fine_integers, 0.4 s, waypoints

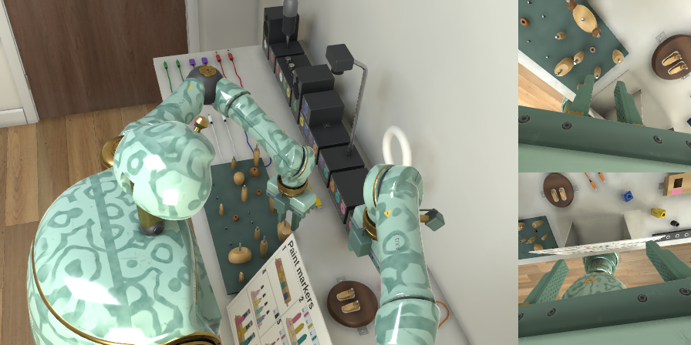R 411 -131 455, 0 0 -100, 0 -100 0, 110. L 411 205 197, 1 0 -100, 49 -87 1, 30. Base. Camera 1 -618 1322, 26 64 -72, 94 -33 4
41105,-13078,45548,31414,20,-72,11000,41143,20529,19719,30358,7964,176,2963,0,0,0

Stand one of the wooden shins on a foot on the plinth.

41131,-13095,45541,31402,20,-64,11000,37060,25121,11817,29482,10887,-54,2963,19,-15,3
